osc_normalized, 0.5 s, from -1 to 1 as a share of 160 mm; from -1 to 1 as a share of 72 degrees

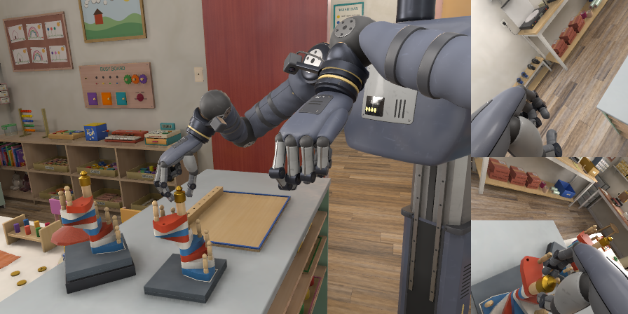R 478 -286 234, 0 0 -100, 97 -26 0, 28, tips 14 25 124, 24 68 125, 6 69 125, -10 42 56, -22 42 51. L 453 115 353, 0 0 -100, -98 -18 0, 9, tips 18 -30 106, 18 -64 107, 7 -44 74, -10 -40 66, -22 -39 59. Base. Camera 782 494 541, -49 -83 -26, -85 52 -5

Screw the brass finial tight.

[-0.003, -0.006, -0.007, 0.003, -0.001, 0.760, 0.32, 0.006, 0.001, 0.000, 0.000, 0.000, 0.000, 0.000, 0.000, 0.000, 0.001, -0.007, 0.031, 0.006, -0.009, 0.043, 0.000, 0.000, 0.000, 0.000, 0.000, 0.000, 0.80, 0.000, 0.000, 0.000, 0.000, 0.000, 0.000, 0.000, 0.000, 0.000, 0.000, 0.000, 0.000, 0.000, 0.000, 0.000, 0.000, 0.000, 0.000]
